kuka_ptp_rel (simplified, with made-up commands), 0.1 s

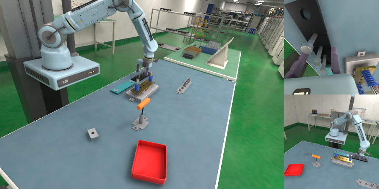R joints -39 54 16 94 -33 41 146, 425 424 41, 1 0 -100, 100 1 1, 66. Torso joints 576. Base. Camera 901 -495 486, -40 76 -52, 84 53 13

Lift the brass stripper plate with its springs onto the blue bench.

PTP_REL {A1 0.52, A2 -2.37, A3 0.46, A4 0.14, A5 0.45, A6 2.52, A7 -1.81}
